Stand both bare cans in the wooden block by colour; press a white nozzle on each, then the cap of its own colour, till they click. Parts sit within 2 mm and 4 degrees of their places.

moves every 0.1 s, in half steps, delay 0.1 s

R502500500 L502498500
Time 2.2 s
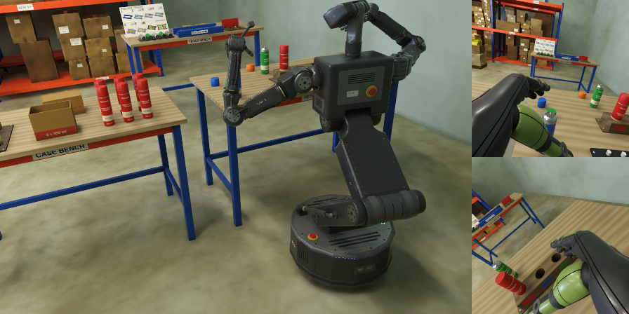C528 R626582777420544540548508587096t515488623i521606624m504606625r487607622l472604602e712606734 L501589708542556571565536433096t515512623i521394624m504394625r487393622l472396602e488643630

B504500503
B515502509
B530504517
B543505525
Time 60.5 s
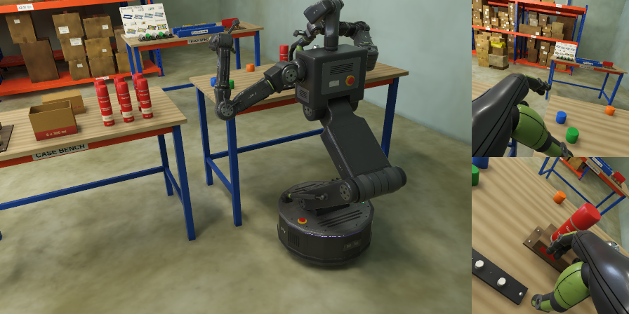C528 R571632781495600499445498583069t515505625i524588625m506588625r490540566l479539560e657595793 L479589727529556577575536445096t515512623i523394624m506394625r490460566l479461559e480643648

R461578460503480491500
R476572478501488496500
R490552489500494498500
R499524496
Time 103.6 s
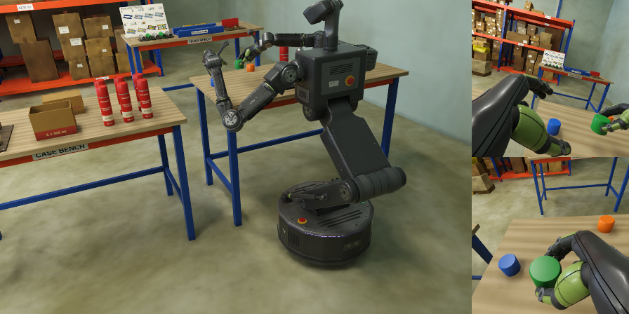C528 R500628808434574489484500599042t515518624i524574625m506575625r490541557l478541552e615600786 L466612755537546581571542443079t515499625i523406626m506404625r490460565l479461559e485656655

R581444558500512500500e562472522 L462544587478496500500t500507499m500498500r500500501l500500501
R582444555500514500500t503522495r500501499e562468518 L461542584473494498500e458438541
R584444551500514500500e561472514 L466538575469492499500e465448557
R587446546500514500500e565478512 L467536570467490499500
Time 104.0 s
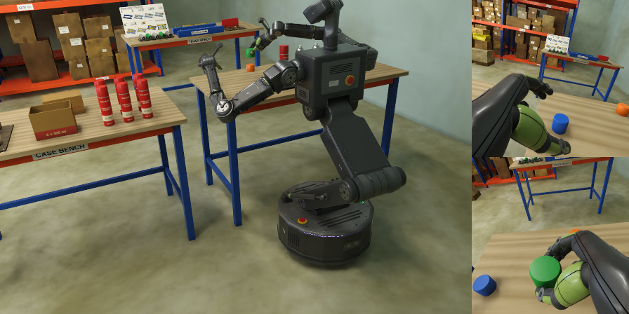C528 R517616821433574496494500600042t516518624i524574625m506575625r490542556l478542551e629594791 L458623774536558573572532439083t515502625i524404626m506404625r490460566l478461559e476645665

R590444542500514500500e564476508 L471532570465488500500
R593446537500514500500e566478505 L475530569464488500500
R597450535500514500500e567480503 L479526568462488500500
R599458534500512500500e571484500 L487526569462488502500
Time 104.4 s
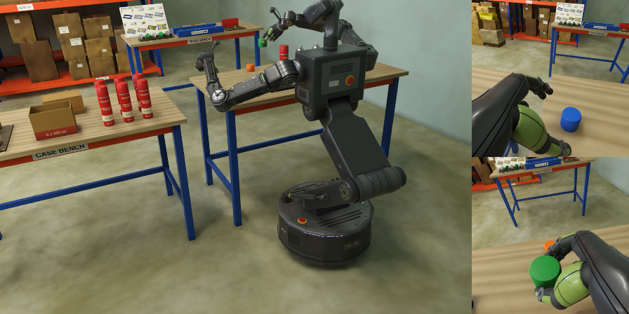C528 R537605830433574503505500600042t516518624i524574625m506575625r490542556l478542551e644590792 L452632789532576557577515438084t515503625i524404626m506404625r490460566l478461559e474639686

R603464534500512500500 L495528568464490502500
R605468533500514500500 L505534556474492500500
R605474533500514500500 L510536537484494501500
R607480533500512500500 L509524517
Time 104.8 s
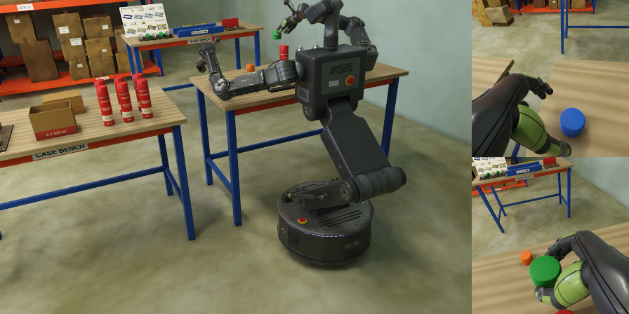C528 R559597838433574510515500599042t516518624i524574625m506574625r490542556l478542551e660589791 L452641802529587540580501440084t515503625i524404626m506404625r490460566l478461559e478636703

R605486533500512498500t501522495r500501500e569504489 L505504503
R607492533500512498500e570504484
R607498533500512500500e570512482
R605512535500512500500e566522483
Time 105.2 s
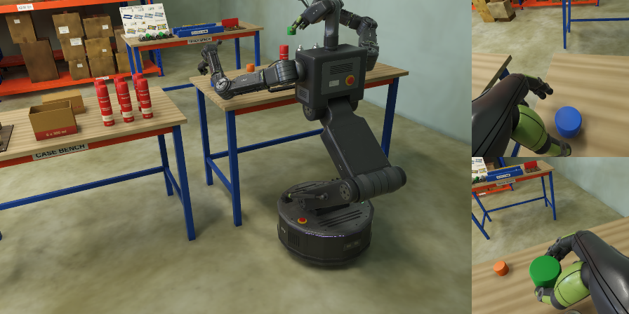C528 R582595846435574516524500597042t516518624i524574625m506575625r490543556l478542551e676591788 L452643803528588539581500441084t515503625i524404626m506404625r490460566l478461559e478636704

R601524534500512500500e564526481
R579536525500508500500e554530483
R555542515500506500500e540524485
R530528507e521516492
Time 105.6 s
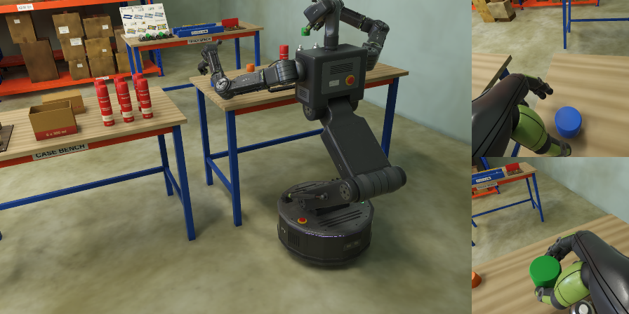C528 R601602852436574521531500595042t516518624i524574625m506575625r490543556l478542551e688596784 L453643803528588539581500441084t515503625i524404626m506404625r490460566l478461559e478636704

hold
hold
hold
hold
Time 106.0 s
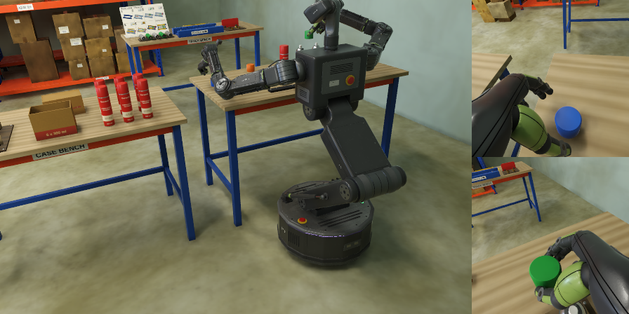C528 R603604853436574521532500595042t516518624i524574625m506575625r490543556l478542551e689597784 L452643803528588539581500441084t515503625i524404626m506404625r490460566l478461559e478636704

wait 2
L501496496
Rt500522495
L500496498
hold
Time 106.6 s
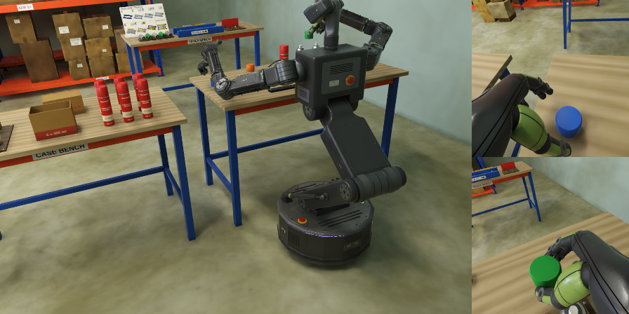C528 R603604853436574521532500595042t515518624i524574625m506575625r490543556l478542551e689597784 L452642803528588539581500441084t515503625i524404626m506404625r490460566l478461559e478636704

hold
R515500481t503534490i498482496m500483495l500500501 L510522511t500496500i500504500m500505500
R531504464t505545483i497476493m499477492 L518546521
R539504457t505546481i497475492m499477491 L522556525m500505500
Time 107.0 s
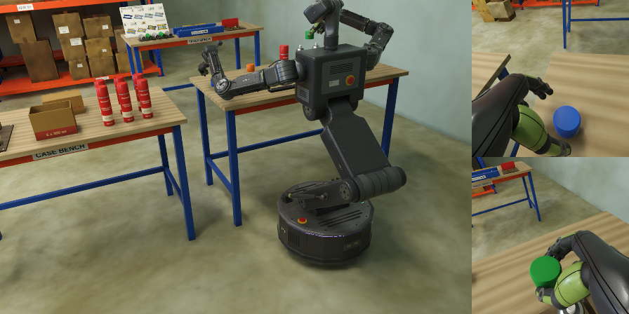C528 R606605849436574521532500595041t515518624i524573625m506574625r490543556l478542551e692598782 L454648806528588539581500441077t515500625i524407626m506407625r490460566l478461559e479638705

R537506457t506548480i497474492m499475491 L520548521t500497500i500503500m500505500
R531520464 L512530512t500497500i500504500m500505500
R520534474l500500499 L503508504t500497500m500505500
R512544484 Lt500497500i500504500m500505500
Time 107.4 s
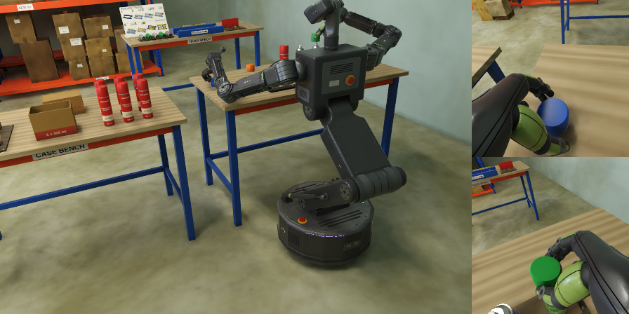C528 R612609842436574521532500595039t515519624i523573625m506573625r490543556l478542551e700602777 L457655809528588539581500441069t515496625i523411626m506413625r490460566l478461559e481641706

R503546493 Lt500497500i500504500m500505500
R500542500 Lt500497500i500504500m500505500
R500532500 Lt500497500i500504500m500505500
R499532496e507504495 Lt500497500i500504500m500505500
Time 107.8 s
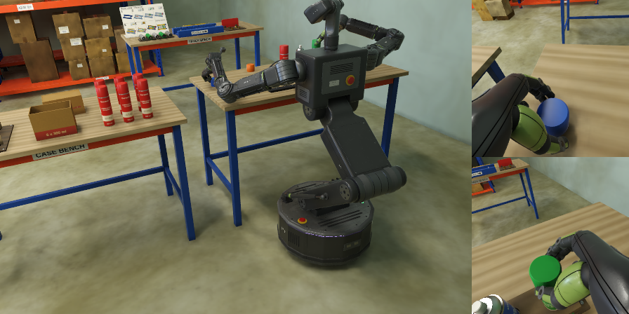C528 R613617842436574522532500595041t517518624i524574625m506573625r490543556l478542551e702605775 L456655809528588539581500441061t515493625i523416626m506419625r490460566l478461559e481641706

R500538498 Lt500496500i500504500m500505500
R500546498 L502498500i500504500m500505500
R498554498 Lt500496500i500505500m500505500
R498554498 Lt500496500i500505500m500505500
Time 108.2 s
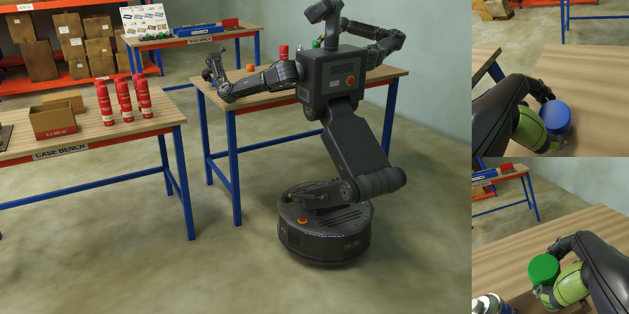C528 R613618842435572524532497595042t522518624i525575626m507574625r490543556l478542551e704605774 L457654808528587539581500441051t515490625i523421626m506425625r490460566l478461559e481641706

R498548498 Lt500501500i500505500m500502500
R498520500 Lt500501500i500506500m500500499
R496494501 Li500506500m500499500
R498484500 Li500506500
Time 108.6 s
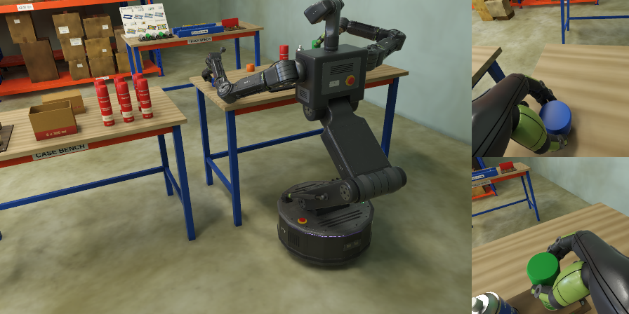C528 R613618842436574522532499595043t521517625i524575626m506575625r490543556l478542551e703605775 L456655808528588539581500441049t515491625i524427626m506426625r490460566l478461559e481641706

R500482498 Lt500489499i500504499m500505499
R499482496t503550479m500473490l501500500 Lt502469495i499512497m500514496r500499498l501500498
Lt504452486i498520493m499521492r500500497
Lt505451483i497524492m499522491l501499497
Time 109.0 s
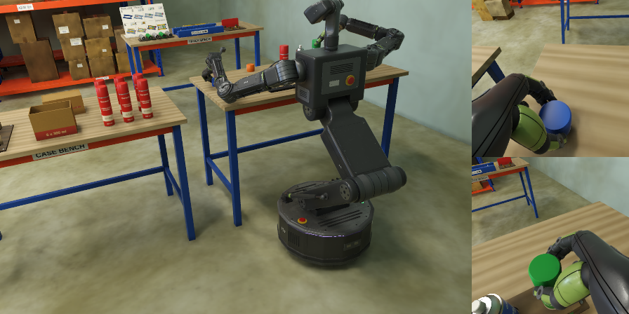C528 R613616842437574521532500595044t518517625i524575626m507576626r490543556l478542551e702604775 L457655809528588539581500441043t515486624i524428626m506429625r490460564l479461558e481641706

Lt505451482i497528491m499525490r500500497
R502496498t503540487i498479495m499479493 L502492500t504455484i497526492m500523491r500500497l501500498
R502504498t501514498i499493499m500492498 L508470501500502500500t503462488i497522494m500519493r500500497l500500498
R502512498t500499500i500501500m500501500 L521444503500504500500t502465490i497518494m500516494r500500497l500500498
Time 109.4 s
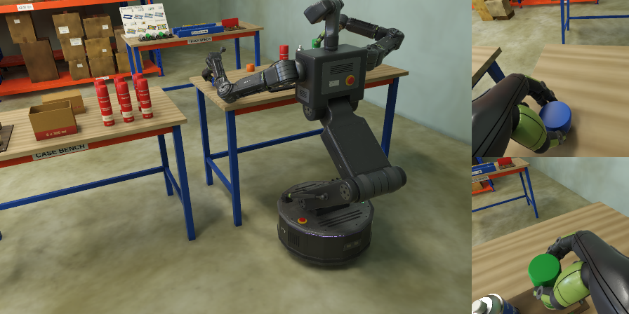C528 R613616842436574521532500595045t519516625i525575626m506576626r490543556l478542551e702604775 L457653809529588539580500441039t516485624i524431625m507431625r490460561l479460555e481641707

Rt500497500i499503500m500503500 L546426509500510500500t502468492i497517495m499514495l500500498
Rt500496499i500505500m500505500 L569424515500518500500t502470493i498516496m499513496r500499497l500499498
R500498498t498485498i499516499m500516499r500498503l500498504 L582432519500522500500t502472494i498515496l500499498
R502494498t497484499i499519499m500518499r500499503l500499503 L589438522500524500500t502473494i498514496m500512496l500499498
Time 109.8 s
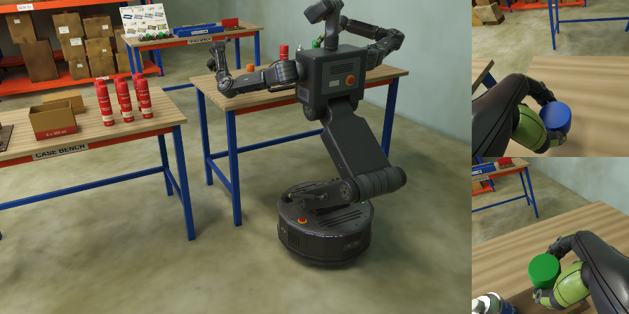C528 R613618842436574521532500595058t518510624i524583626m507583626r490543557l478541551e702605775 L471637812533588535573500432040t516485625i524430626m506430625r490459558l479459553e482635713

R517476495t497490500i499511500m500511499r500498507l501498506 L593442521500524500500t502474494m500512496r500499499
R537456492500502500500t498498501i500502500m500502500r500500504l501499503 L592442519500524500500l500499499e516472538
R560446498500514498500i500497500r500500504l500500502 L592440519500526500500m499511496r499499499e519466541
R578446505497524496500t500502500r500500502l500500502 L592438519500528500500t501475495i499513496r499499499e524464545
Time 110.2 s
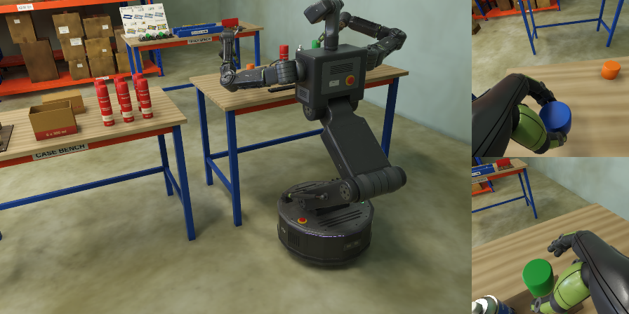C528 R620610841438574524536500593079t515500625i524593625m507593625r490541563l479539556e705603772 L491625816538588529559500420040t516486624i523430626m506431625r490458557l478458551e486629721

R587458512495530495500r500500502 L590440519500528498500
R592466517495534493500r500500502e512488486 L588440520500528498500r500499499
R593470521495534493500r500499501l500500502e508486488 L588440520500528500500i499513497
R591470521497534492500r500499501 L590440517502528500500
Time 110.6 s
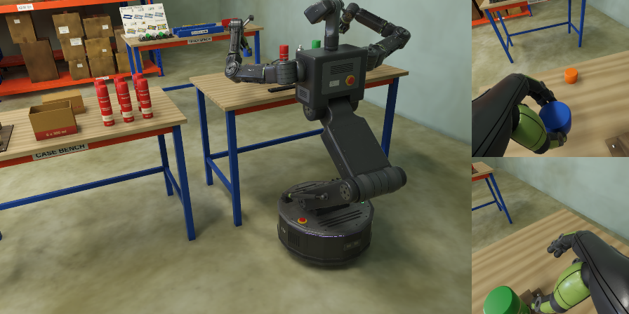C528 R640602846448578535557502582077t515501624i523592625m507593626r490541565l478539558e708601769 L511613821544588519541500409041t515486624i524430625m506431625r490458556l478458551e493621731

R591470521497534492500r500499501 L592442517502528500500
R588470520497532492500 L592444517500526500500
R576474518497526494500l501500500 L596448516500526500500
R559480514497520496500 L598454516500526498500
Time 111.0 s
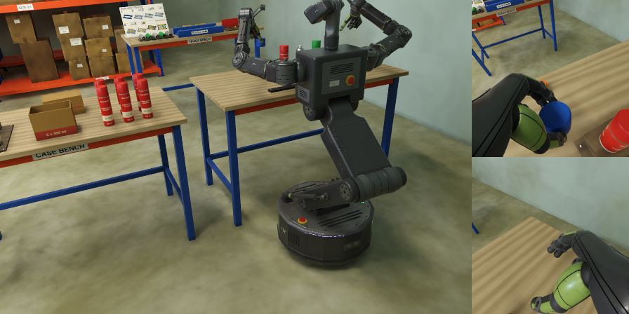C528 R660597851460581543574501567077t515501624i523592625m507593626r490540566l478539560e708599769 L532601824547588510522500402041t515486624i524430625m506430625r490457556l478458551e504611741

R532488507 L600460514500526498500
R508494501500504498500 L602468514502526500500
L604478513502526500500
R497496496 L603490511500524500500
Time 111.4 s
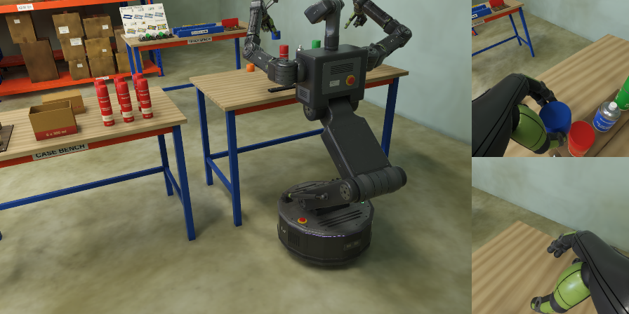C528 R664596852464582544577500563077t515501624i523592625m507593626r490540566l479539559e708599769 L554594828548588501502500400041t515486624i524430625m506430625r490457556l478458551e517603747

L605506509502522500500e552486518
L599524508502520500500e536490512
L574542506500516498500e517502505
L547548502500510498500e503512504
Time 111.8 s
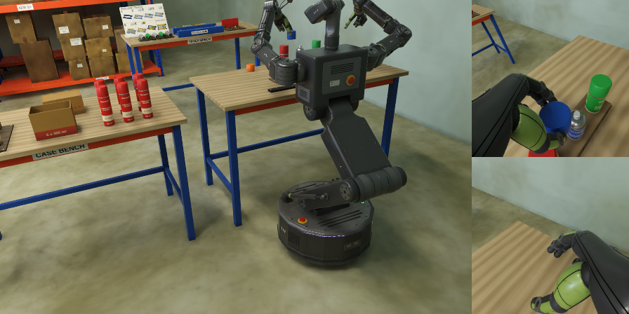C528 R665596852464582544578500563077t515501624i523592625m507593626r490540566l479539559e708599769 L575599830547588493487500401041t515486624i524430625m506430625r490457556l478458551e526601750

L520530499e496512501
L504510497
hold
hold
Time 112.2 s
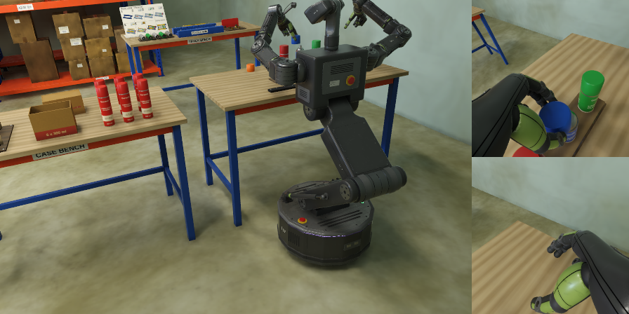C528 R664596852464582544577500563077t515501624i523592625m507593626r490540566l479539559e708599769 L578604830548588493485500401041t515486624i524430625m506430625r490457556l478458551e525602750

hold
hold
R497498496 L495498497
hold
hold
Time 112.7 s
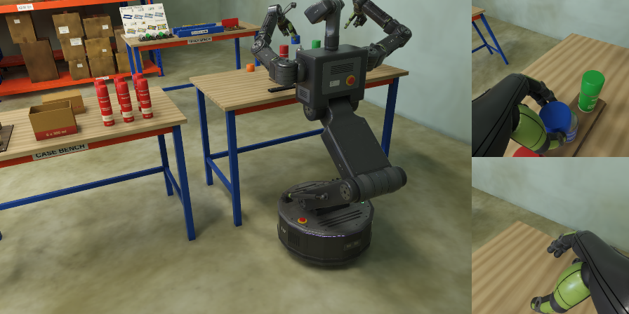C528 R664596852464582544577500563077t515501624i523592625m507593626r490540566l479539559e708599769 L577604830548588493485500401041t515486624i524430625m506430625r490457556l478458551e525603750

R497496496 L497496496
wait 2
L519498505502500502500t503463489i497520494m500517493r500500501e512490500
L536502512505500503500t504452482i496526491m500522490e523480504
L540514512505502503500t505451482r500499500e518490501
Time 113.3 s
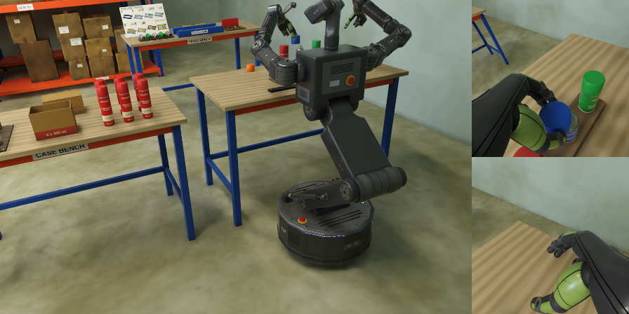C528 R664596852464582544577500563077t515501624i523592625m507593626r490540566l479539559e707599769 L580604831547588493485501401040t516486624i524430625m506431625r490458556l478458551e527600750

L530528507504500501500t505450480i497528490m499524489e507500505
L515538504e492510499
L502544500e484514499
L497540496e486518500
